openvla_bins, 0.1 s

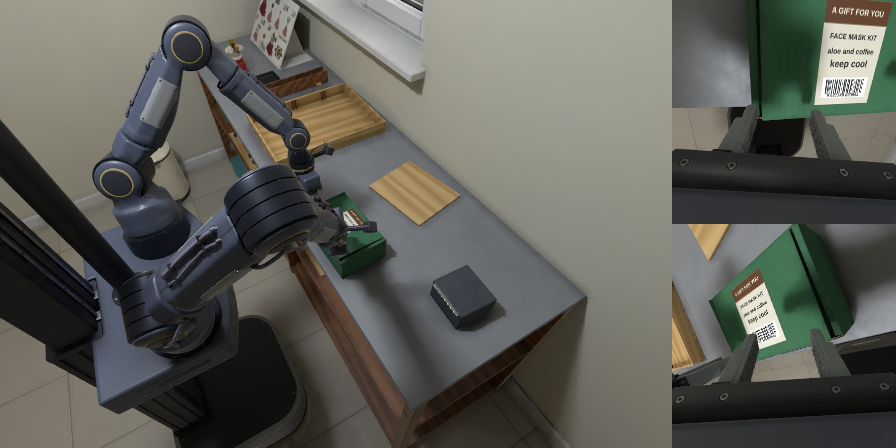R 13 31 989, 15 11 98, 16 98 -14, 55. L -70 -59 1102, 16 76 63, 45 52 -73, 55. Base. Camera 936, -6 -64 -77

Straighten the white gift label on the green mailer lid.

128 130 129 118 120 122 127 128 129 128 128 128 128 128 128 128 128
